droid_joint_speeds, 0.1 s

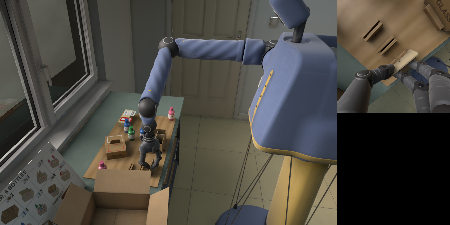R joints 91 6 -113 97 -67 -2 -44, 671 127 67, 1 0 -100, -72 -69 -1, 14, tips 0 -9 175, 15 46 178, -15 8 176. Torso joints 738. Base. Camera 396 1185 1060, 14 -84 -52, -99 -17 1

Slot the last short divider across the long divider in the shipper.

[0.00, 0.00, 0.00, 0.00, 0.00, 0.00, 0.00, 1.00, 0.000, 0.011, 0.002, 0.000, 0.000, 0.000, 0.000, -0.017, -0.012, 0.000, 0.000, 0.000, 0.00]
